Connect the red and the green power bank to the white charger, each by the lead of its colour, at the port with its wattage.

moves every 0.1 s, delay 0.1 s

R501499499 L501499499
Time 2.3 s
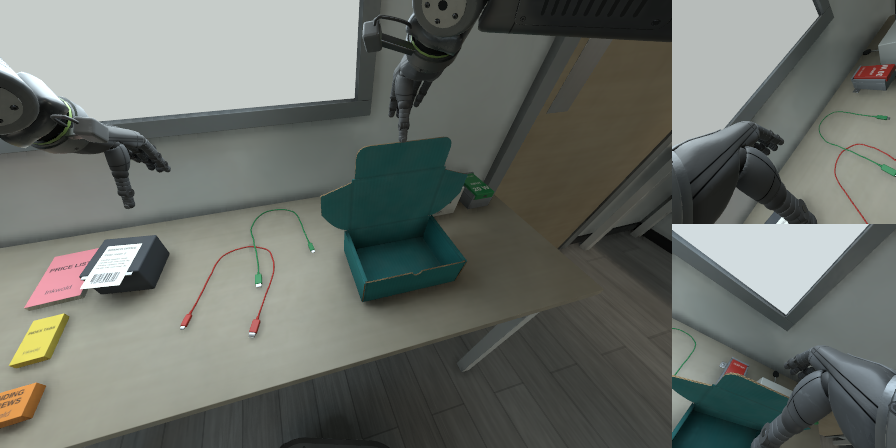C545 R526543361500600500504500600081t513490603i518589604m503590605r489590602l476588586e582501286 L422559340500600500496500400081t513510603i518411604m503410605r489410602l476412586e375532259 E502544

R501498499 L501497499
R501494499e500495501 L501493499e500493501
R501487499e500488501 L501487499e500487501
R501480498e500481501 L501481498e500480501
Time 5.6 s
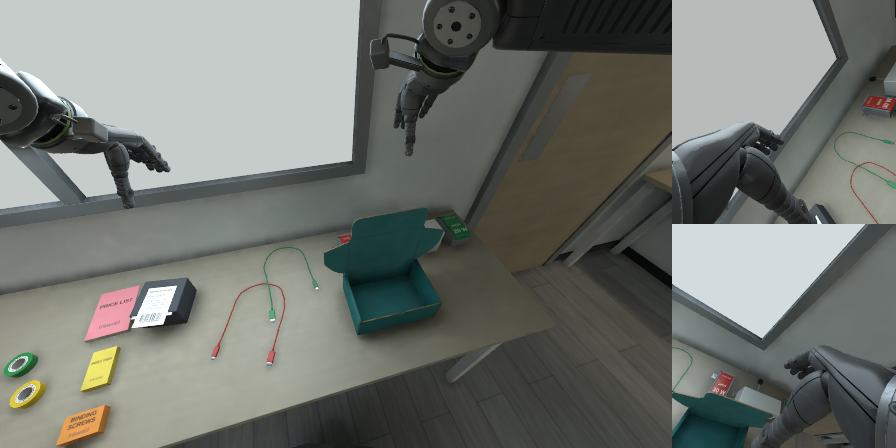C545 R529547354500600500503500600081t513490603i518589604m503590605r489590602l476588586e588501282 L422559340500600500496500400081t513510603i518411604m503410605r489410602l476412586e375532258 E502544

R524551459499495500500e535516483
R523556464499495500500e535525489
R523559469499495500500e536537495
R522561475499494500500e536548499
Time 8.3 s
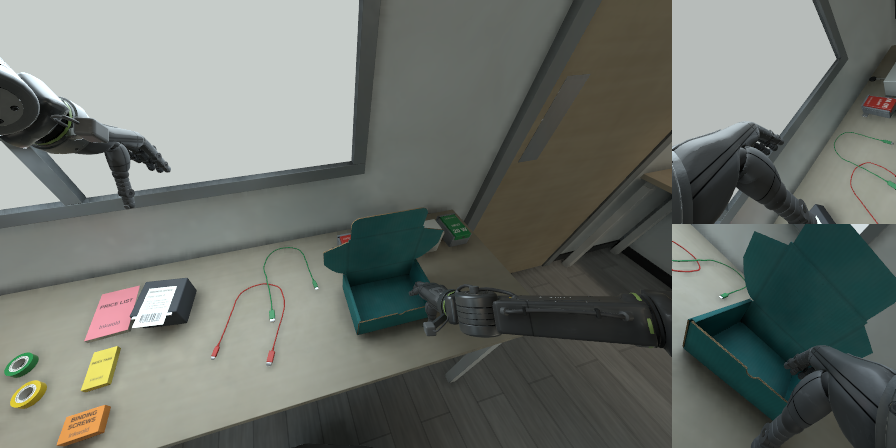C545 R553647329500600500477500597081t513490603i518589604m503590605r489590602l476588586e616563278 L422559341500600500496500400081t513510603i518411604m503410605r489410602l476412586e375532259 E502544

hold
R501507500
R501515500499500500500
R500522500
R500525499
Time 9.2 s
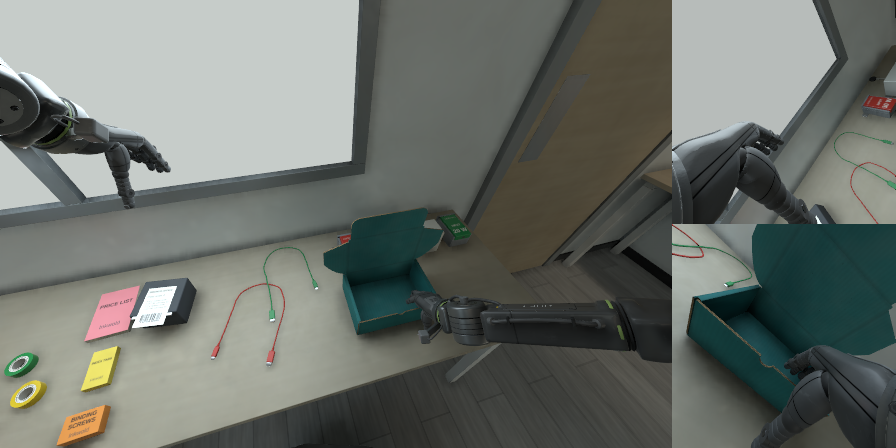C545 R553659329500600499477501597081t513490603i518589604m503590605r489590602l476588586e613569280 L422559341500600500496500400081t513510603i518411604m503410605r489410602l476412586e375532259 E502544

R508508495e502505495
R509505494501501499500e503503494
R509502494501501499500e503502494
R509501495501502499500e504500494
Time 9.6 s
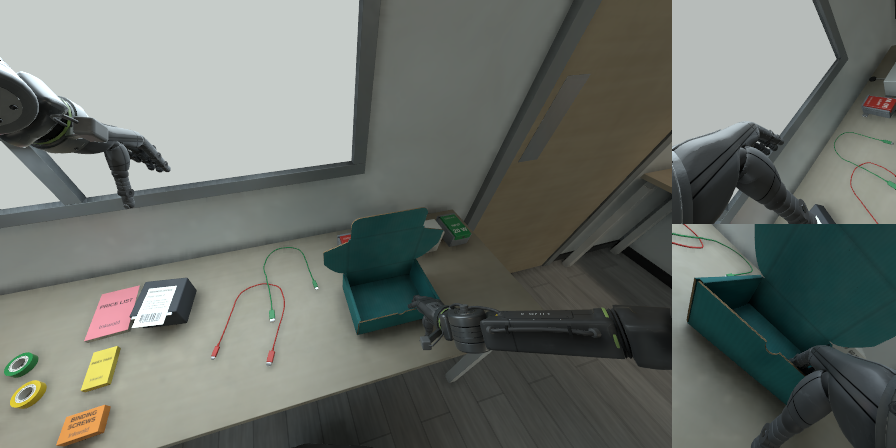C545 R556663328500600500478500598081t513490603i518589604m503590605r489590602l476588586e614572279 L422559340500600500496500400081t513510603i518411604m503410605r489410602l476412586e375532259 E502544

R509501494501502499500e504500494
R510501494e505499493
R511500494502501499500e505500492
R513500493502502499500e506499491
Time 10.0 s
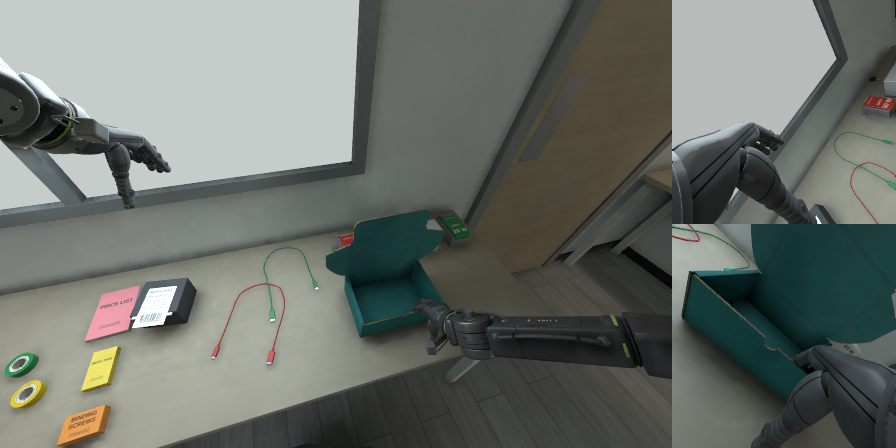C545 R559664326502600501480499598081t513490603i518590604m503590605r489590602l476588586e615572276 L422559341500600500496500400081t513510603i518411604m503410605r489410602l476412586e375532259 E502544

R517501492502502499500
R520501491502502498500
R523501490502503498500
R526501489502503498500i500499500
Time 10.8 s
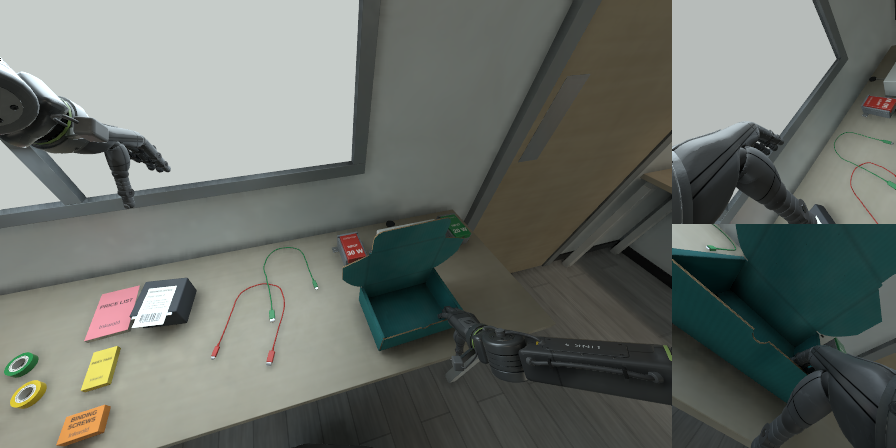C545 R575664320506600507487494599081t513490603i518588604m503590605r489590602l477588586e622570264 L422559341500600500496500400081t513510603i518411604m503410605r489410602l476412586e375532259 E502544

R540502493504504497500
R540502495504504497500e506494484
R536501496503504498500e505492488
R531501498502503498500
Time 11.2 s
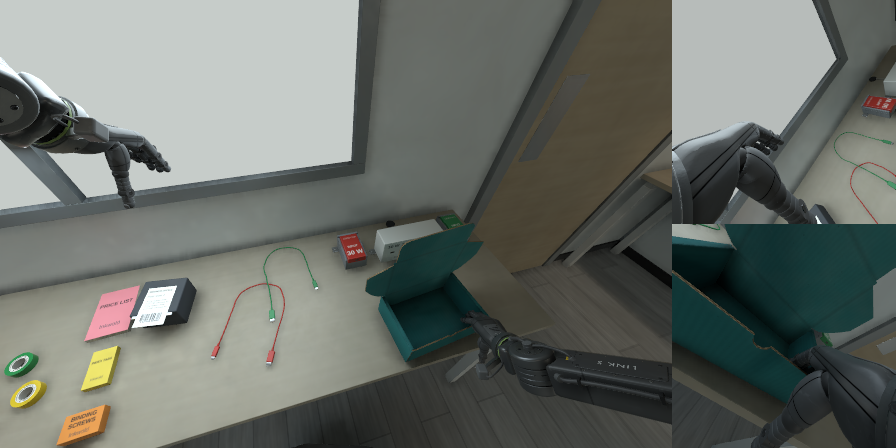C545 R590665318510599511492490599081t513490603i518590604m503590605r489590602l477588586e625568256 L422559341500600500496500400081t513510603i518411604m503410605r489410602l476412586e375532259 E502544

R524501499502503498500
R519501499
R511500499
hold
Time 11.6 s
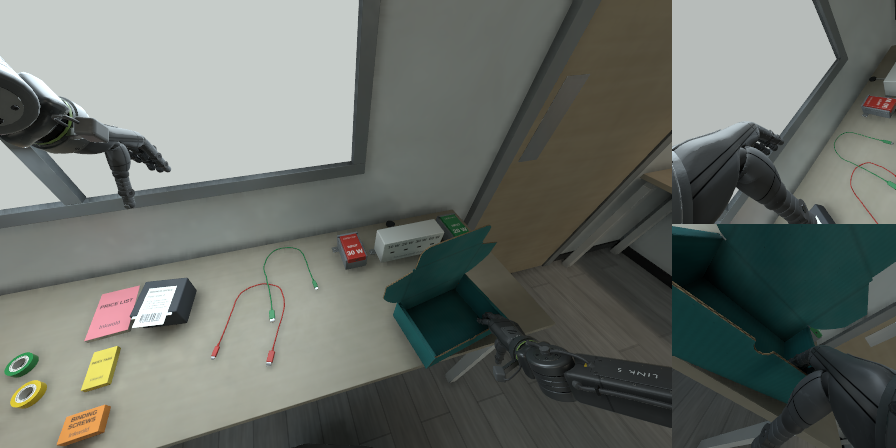C545 R600666318513598513495488599081t513490603i518589604m503590605r489590602l477588586e626566254 L422559341500600500496500400081t513510603i518411604m503410605r489410602l476412586e375532259 E502544

Rl499500500
hold
hold
hold
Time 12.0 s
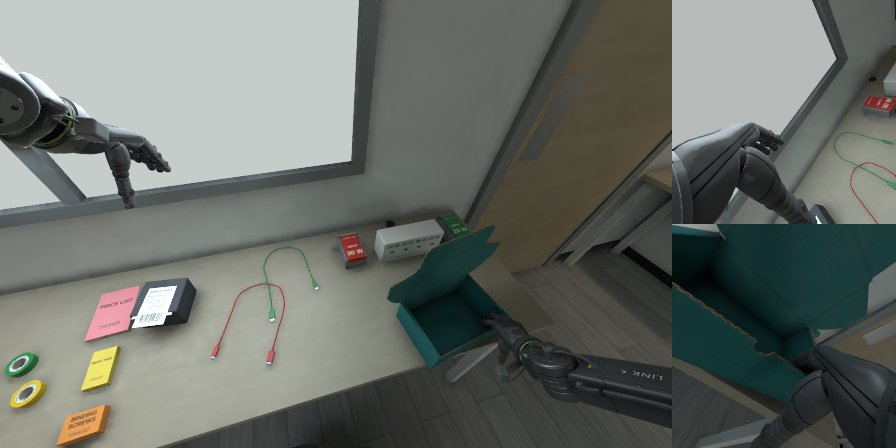C545 R601666318513598513495488599081t513490603i518589604m503590605r489590602l477588586e626566253 L422559341500600500496500400081t513510603i518411604m503410605r489410602l476412586e375532259 E502544

R503500502501501500500
R507500506
R512500510502501499500
R516500514502502499500
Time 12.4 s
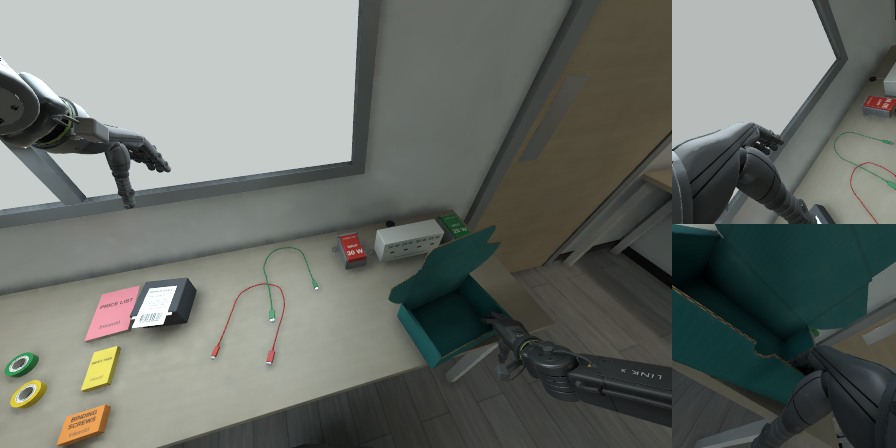C545 R602666319513598513496487599081t513490603i518589604m503590605r489590602l477587586e626566254 L422559341500600500496500400081t513510603i518411604m503410605r489410602l476412586e375532259 E502544

R521501517502503498500
R526501519502503498500
R530501521503503498500
R532501521504503498500
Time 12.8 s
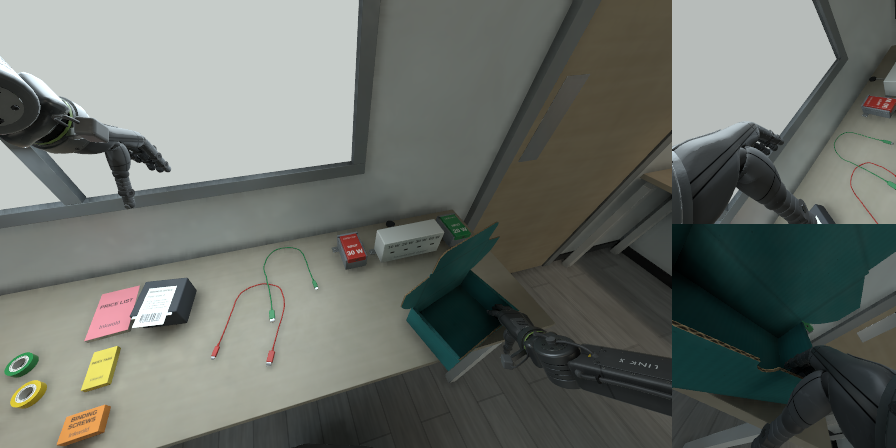C545 R609666325516598515498485599081t513490603i518589604m503590605r489590602l477587586e625567255 L422559341500600500496500400081t513510603i518411604m503410605r489410602l476412586e375532259 E502544

R534501519504504498500
R535501518503504498500
R535501517503504498500
R536501516503503498500e495508510
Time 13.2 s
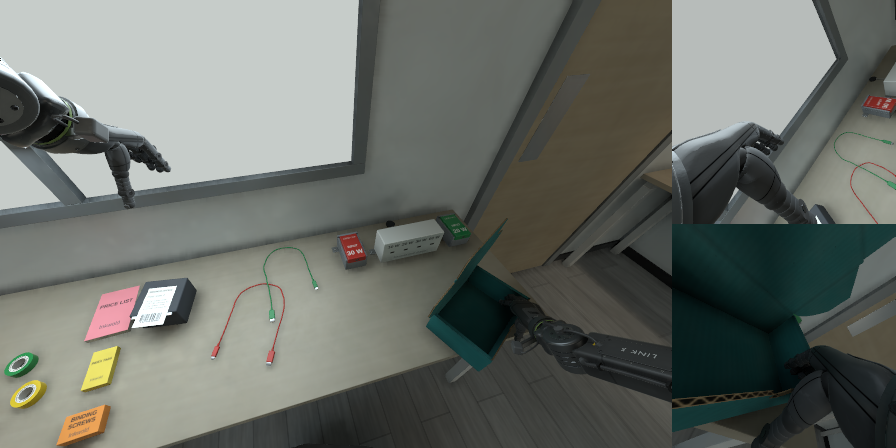C545 R621667333518597518502481598081t513490603i518589604m503590605r489590602l477587586e624570258 L422559341500600500496500400081t513510603i518411604m503410605r489410602l476412586e375532259 E502544

R537501514504503498500
R537501512503503498500
R536501510503503498500
R533501509503503498500
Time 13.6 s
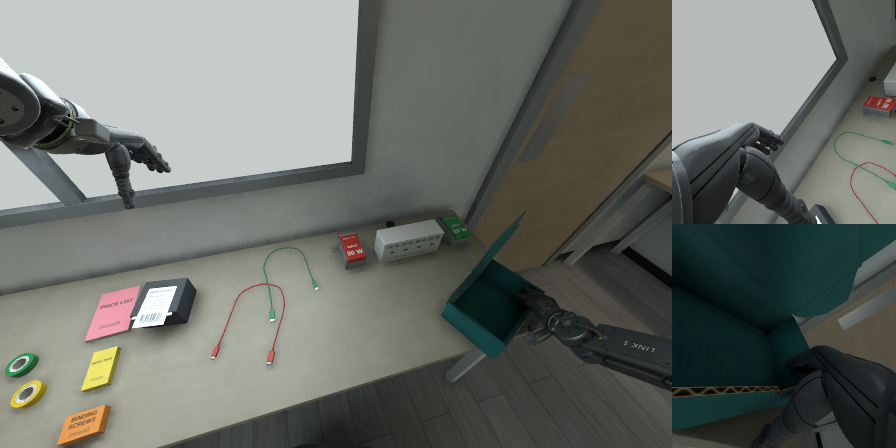C545 R635668338521595521505477597081t513490603i518589604m503590605r489590602l477587586e622573260 L422559341500600500496500400081t513510603i518411604m503410605r489410602l476412586e375532259 E502544

R530501506
R525501504502502499500l499502499
R519500502502502499500
R512500501
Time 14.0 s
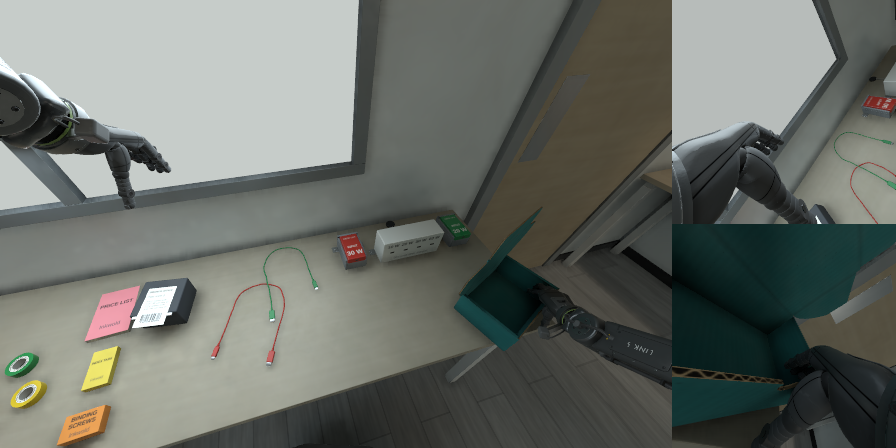C545 R646668341523595523508475596081t513490603i518589604m503590605r489590602l477587586e620578260 L422559341500600500496500400081t513510603i518411604m503410605r489410602l476412586e375532259 E502544

R504498498
R498495495
R494488492
R492479491l500499501
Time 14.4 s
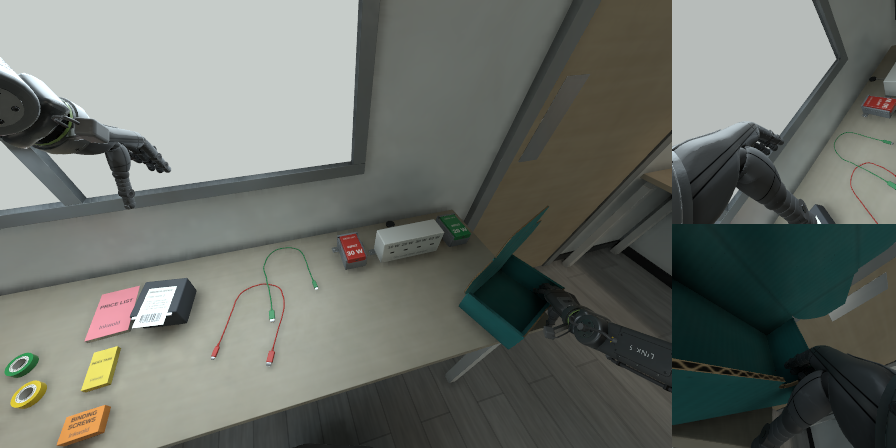C545 R649668341524594524509473596081t513490603i518589604m503590605r489590602l476589585e620579260 L422559341500600500496500400081t513510603i518411604m503410605r489410602l476412586e375532259 E502544

R491470489
R490465487
R489467486
R489472487
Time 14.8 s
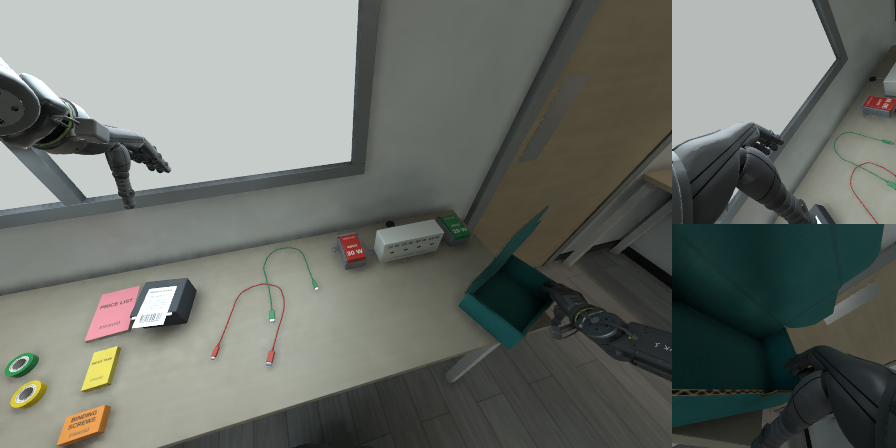C545 R646659338524594524509473596081t513490603i518589604m503590605r489590602l476588586e625569255 L422559341500600500496500400081t513510603i518411604m503410605r489410602l476412586e375532259 E502544

R492482491
hold
hold
hold
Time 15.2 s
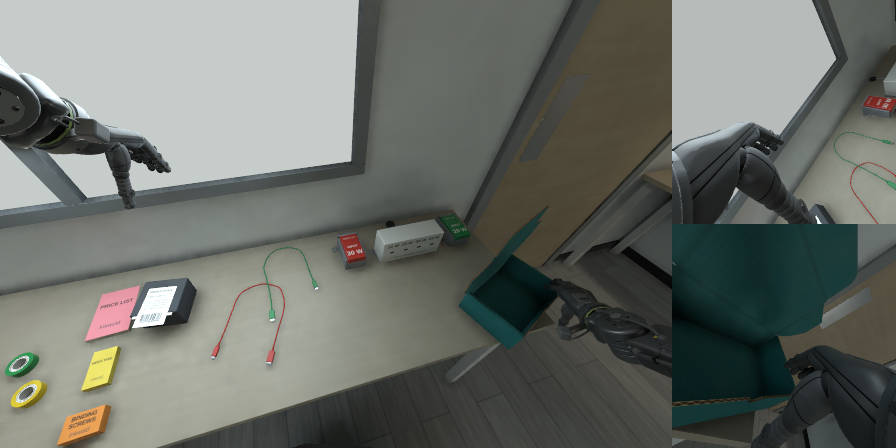C545 R643651335524594524509473596081t513490603i518589604m503590605r489590602l476588586e627563249 L422559341500600500496500400081t513510603i518411604m503410605r489410602l476412586e375532259 E502544

R494498496498496501500
R487496491497492502500
R480494485495487503500
R476493482493484504500
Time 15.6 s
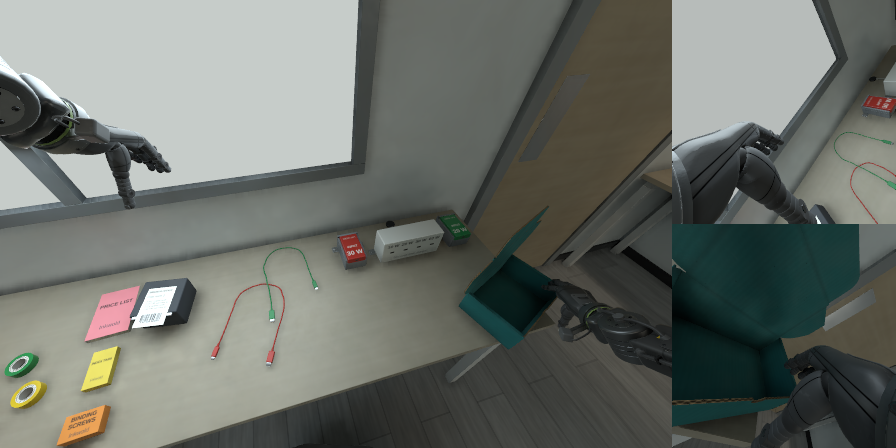C545 R641651333522595523505475597081t513490603i518589604m503590605r489590602l476588586e627562248 L422559341500600500496500400081t513510603i518411604m503410605r489410602l476412586e375532259 E502544

R476495481492481505500
R478498481492480505500
R482502481491480505500
R485505482492481505500
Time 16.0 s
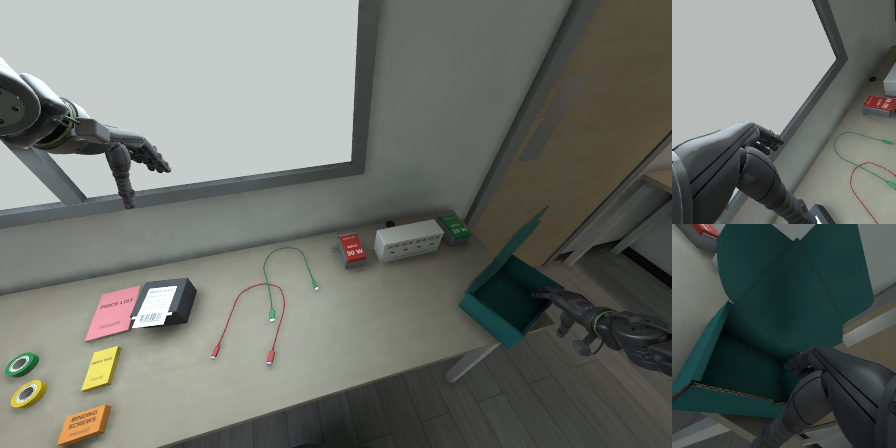C545 R633650327513598518485484597081t513490603i518589604m503590605r489590602l476588586e628559243 L422559341500600500496500400081t513510603i518411604m503410605r489410602l476412586e375532259 E502544

R489511484492481505500
R491517486493483504500
R492525489495488503500e497516510
R493529492e497520510
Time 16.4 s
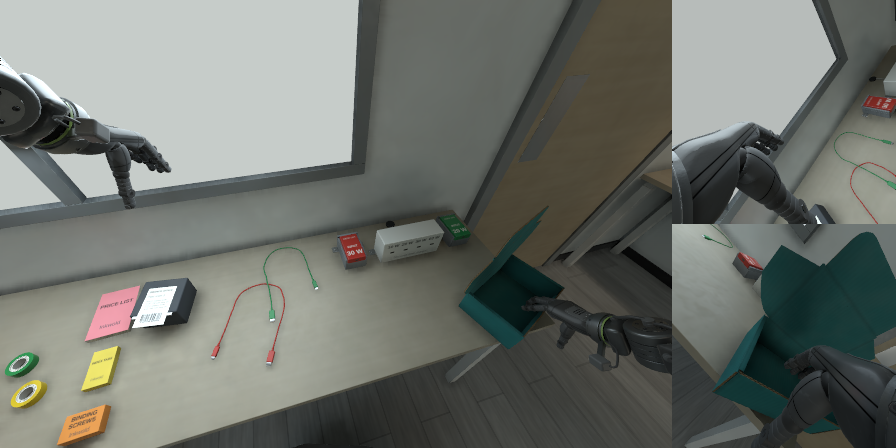C545 R628653321504599510463492592081t513490603i518589604m503590605r489590602l476588586e628560244 L422559341500600500496500400081t513510603i518411604m503410605r489410602l476412586e375532259 E502544

R496527493
R498520496
R499511497
hold
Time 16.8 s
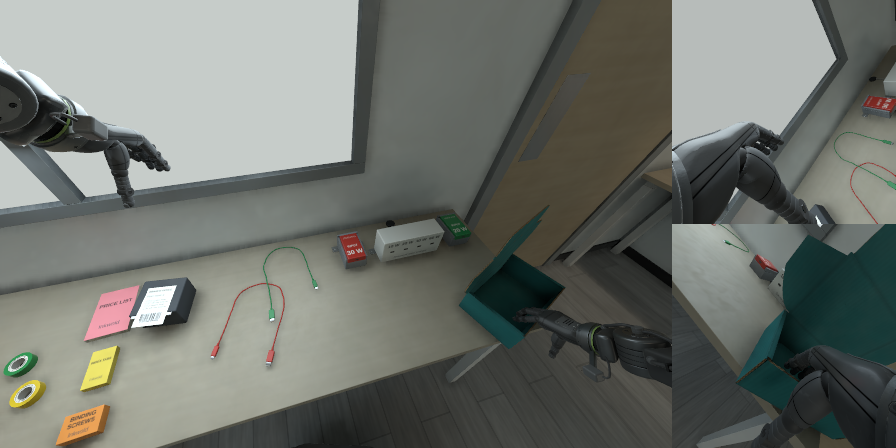C545 R626662319502600508458493591081t513490603i518589604m503590605r489590602l476588586e627566246 L422559341500600500496500400081t513510603i518411604m503410605r489410602l476412586e375531259 E502544

R500501499
hold
hold
R505499497500499500500
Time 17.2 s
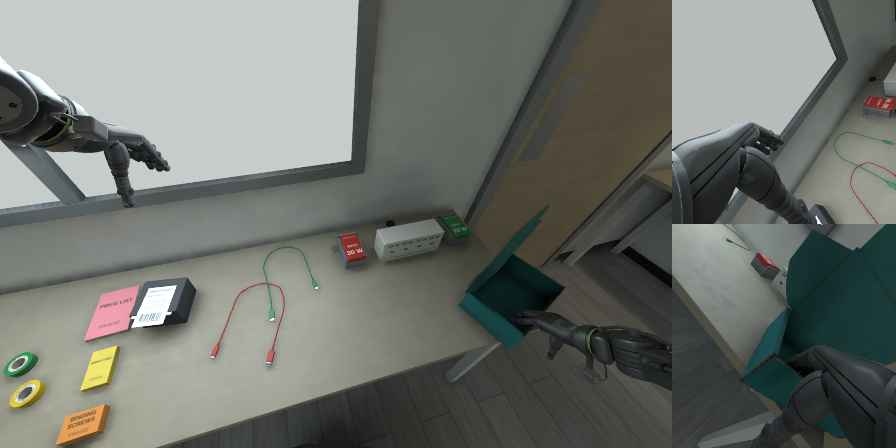C545 R626664319502600508458494591081t513490603i518589604m503590605r489590602l476588586e627567247 L422559341500600500496500400081t513510603i518411604m503410605r489410602l476412586e375531259 E502544

R511499493500498500500
R518499489500497500500
R521499487500497499500
R523499487500497499500
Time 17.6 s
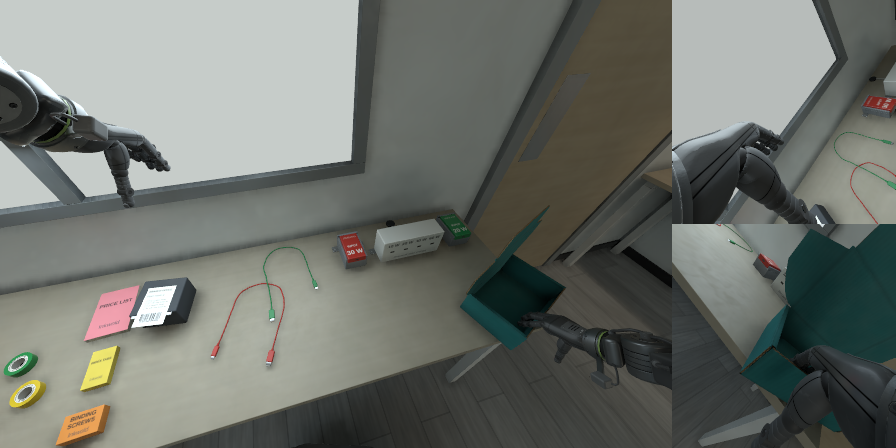C545 R630664316502600508456494589081t513490603i518589604m503590605r489590602l476588586e627567246 L422559341500600500496500400081t513510603i518411604m503410605r489410602l476412586e375531259 E502544

R523499487500496499500
R521499488
R517500490500497500500l501500500
R512500492
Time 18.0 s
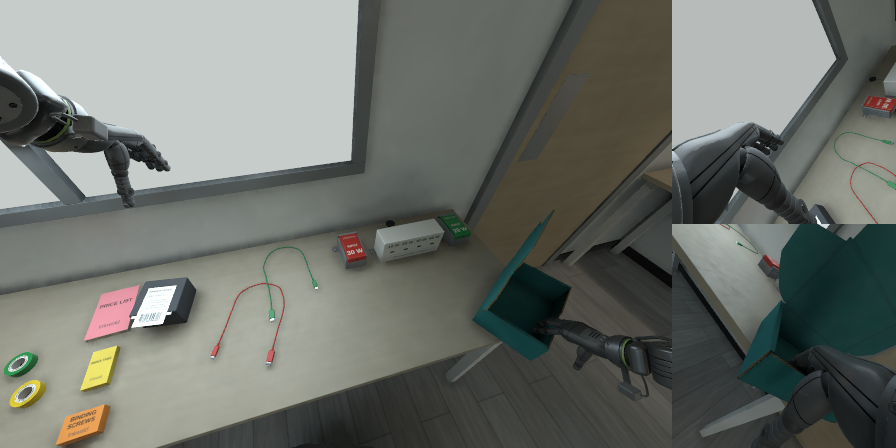C545 R638664312502600508452494588081t513490603i518589604m503590605r489590602l476588586e627567245 L422559341500600500496500400081t513510603i518411604m503410605r489410602l476412586e375531259 E502544

R507500495
R503499497
R501498499l499499501
R498489500
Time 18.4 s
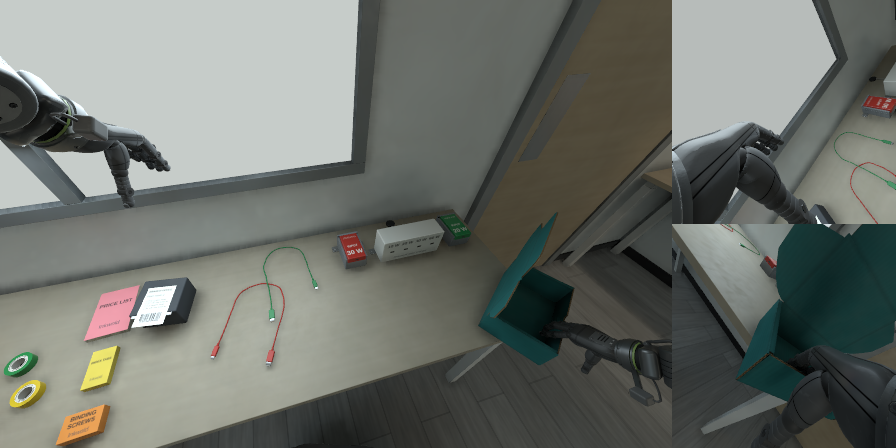C545 R641664311502600508451494587081t513490603i518589604m503590605r489590602l477589585e627568246 L422559341500600500496500400081t513510603i518411604m503410605r489410602l476412586e375531259 E502544

R493477501
R485464500
R476457497501499500500
R467458492504494500500
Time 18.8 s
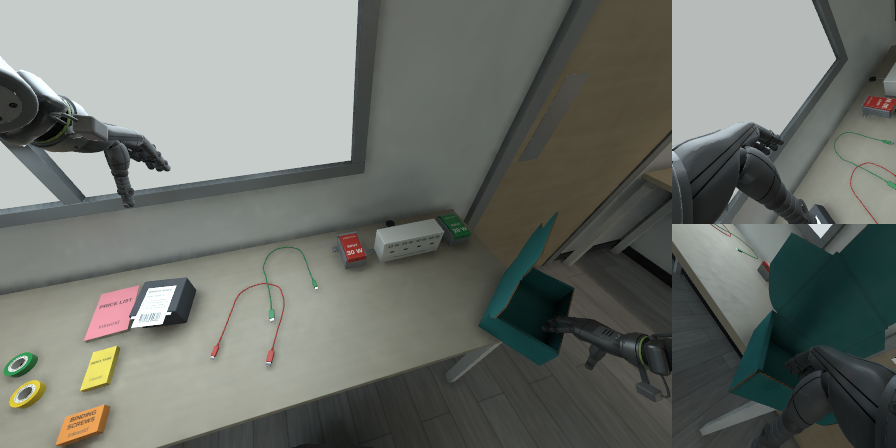C545 R638655311502600508451494587081t513490603i518589604m503590605r489590602l476588586e628562242 L421559341500600500496500400081t513510603i518411604m503410605r489410602l476412586e375531259 E502544

R460464487507489501500
R454473483509486501500
R450481480509485501500
R448489478509485501500
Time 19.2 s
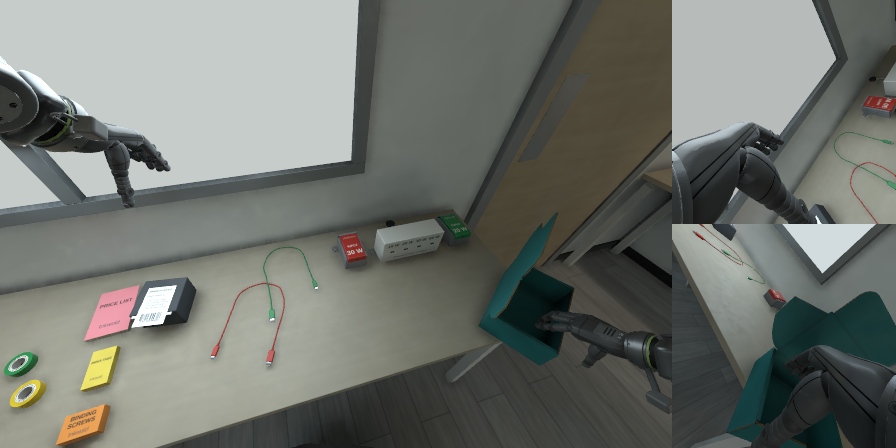C545 R623643307501599517440487579081t513490603i518589604m503590605r489590602l476588586e629550233 L422559341500600500496500400081t513510603i518411604m503410605r489410602l476412586e375531259 E502544

R447494477509485501500
R446499477510485501500
R446503478509485502500
R451505481508486502500
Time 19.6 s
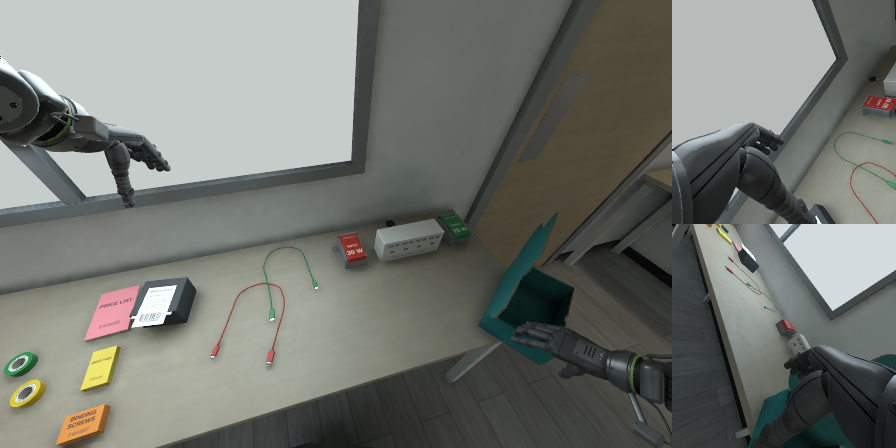C545 R604641299497596528427479565081t513490603i518589604m503590605r489590602l476588586e628547227 L422559341500600500496500400081t513510603i518411604m503410605r489410602l476412586e375531259 E502544

R458506485507488501500
R469505489506491501500
R479504492504493501500
R488502495
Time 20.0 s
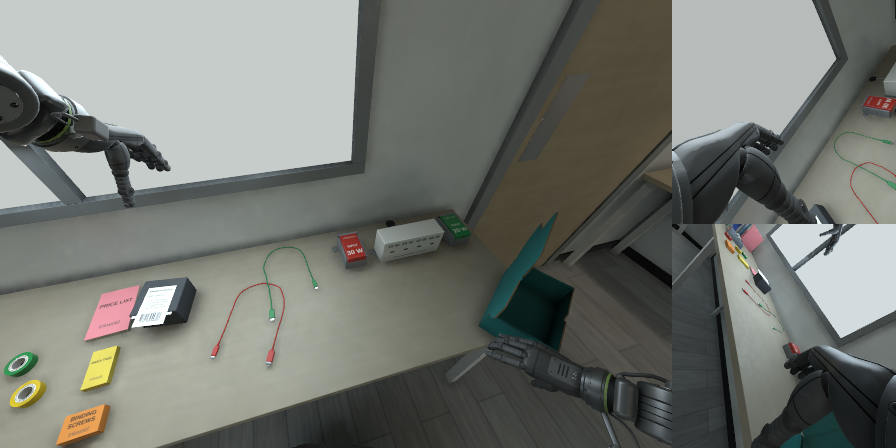C545 R590643295491593535419473552081t513490603i518589604m503590605r489590602l476588586e628549226 L422559341500600500496500400081t513510603i518411604m503410605r489410602l476412586e375531259 E502544

R495501497501498500500
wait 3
Rm500499500
Ri498500500m500487500r500493501l500499501
Ri497500500m500460488r500468497l502483506
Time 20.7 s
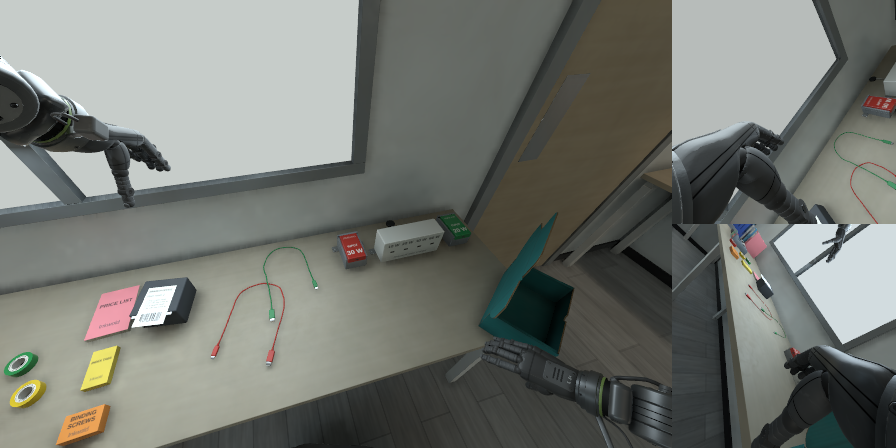C545 R588643294490593536418472550081t513490603i518589604m503590605r489590602l476588586e628550226 L422559341500600500496500400081t513510603i518411604m503410605r489410602l476412586e375531259 E502544

Ri496500500m501453471r501447476l505457499
Ri497500500m502464460r502454458l506447476
Rm502484468r501476461l504464460
Rr500496477l501487467
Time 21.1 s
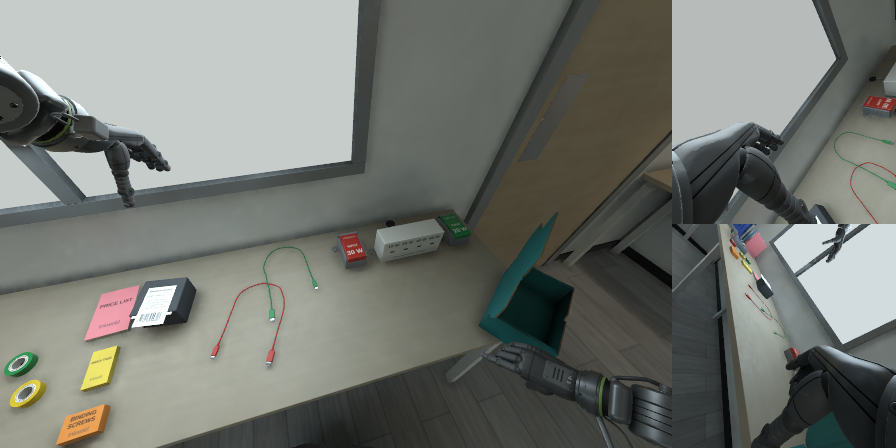C545 R588643294490593536418472550063t513490603i514589604m504541579r491539581l481546585e628550226 L422559341500600500496500400081t513510603i518411604m503410605r489410602l476412586e375531259 E502544

Rr500499493l500500484
Rr501500498l501500498
R499498499r501500498l501500498e500498500 L500498499e500498500
R499492499r501500498e500493500 L500493499e500493500
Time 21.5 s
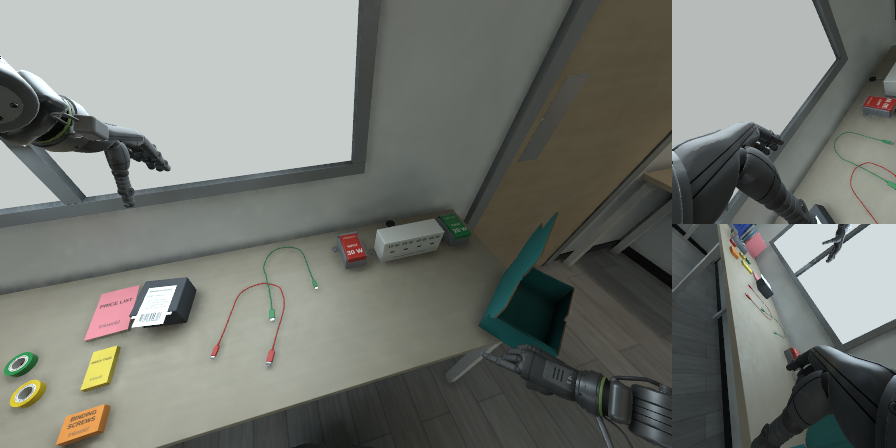C545 R588643294490593536418472550061t513489603i513589604m505537563r491533559l482532552e628550226 L422559341500600500496500400081t513510603i518411604m503410605r489410602l476412586e375531259 E502544

R500485499r500500498l500501498e500486499 L500485499e500486501
R500477499r500500498l500500499e500479499 L500476498e500479501
R500470499l500500499e500473498 L499470498e500474501
R500469499e500471499 L499469498e500472500
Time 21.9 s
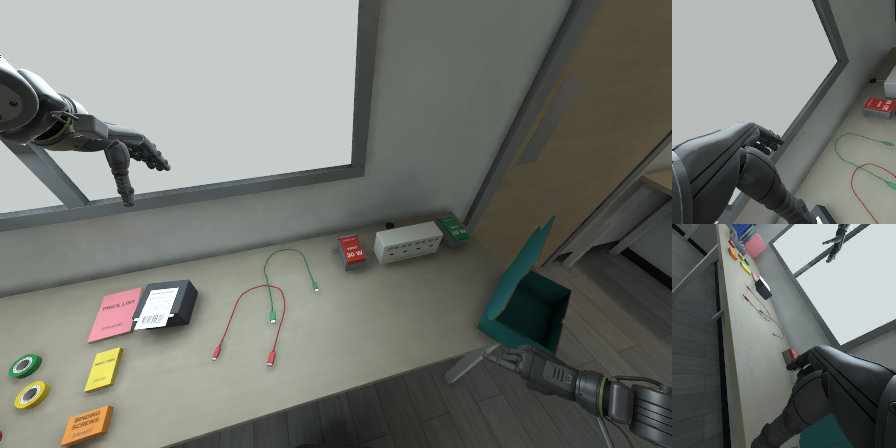C545 R588643294490593536418472550061t513489603i513589604m505537562r492534556l482533551e628550226 L422558341500600500496500400081t513510603i518411604m503410605r489410602l476412586e375531259 E502544

R500471499e500472500 L500471499e500472500
R500473500e500474500 L500473499e500472500
R500473500e500474500 L500473499e500473500
R500474499e500474501 L500474499e500474500
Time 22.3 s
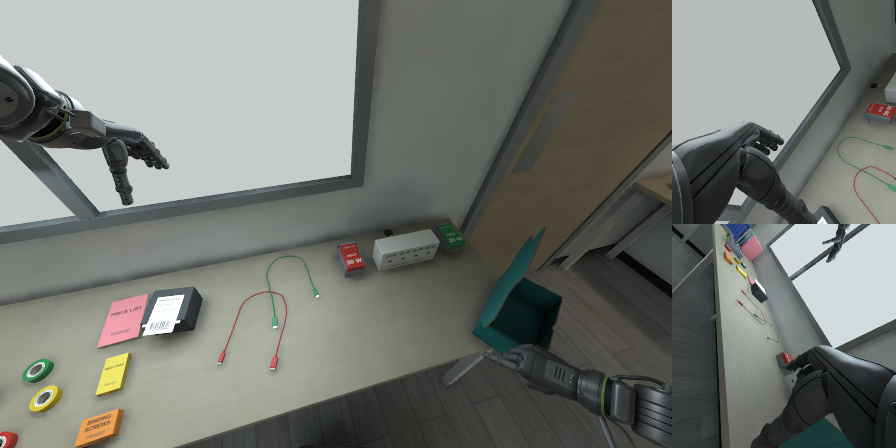C545 R588642294490593536418472550061t513489603i513589604m505537562r492534556l482533550e628550225 L422557341500600500496500400081t513510603i518411604m503410605r489410602l476412586e375531260 E502544

R499474498e500474500 L500474499e500475500
R499475499e500476500 L499475499e500476500
R500477499e500478501 L499478499e500477500
R500483499e501481504 L500483498e499479499
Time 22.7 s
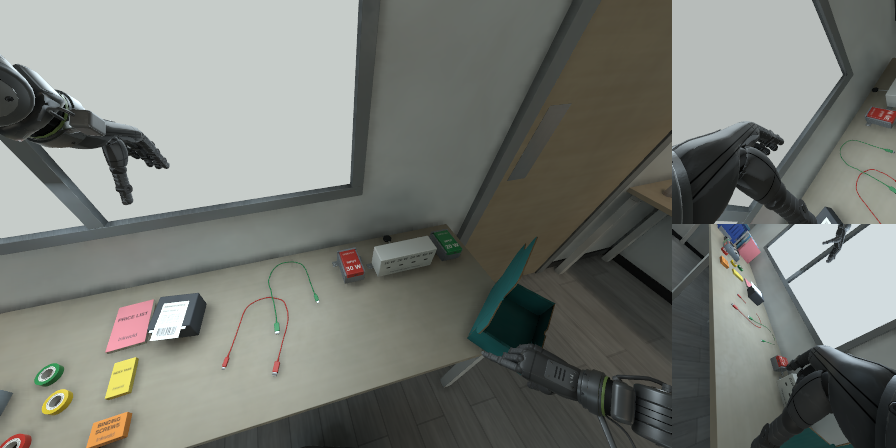C545 R588642294490593536418472550061t513489603i513589604m505537562r492534556l482533550e628549225 L422557341500600500496500400081t513510603i518411604m503410605r489410602l476412586e375531259 E502544

hold
hold
hold
L499499499
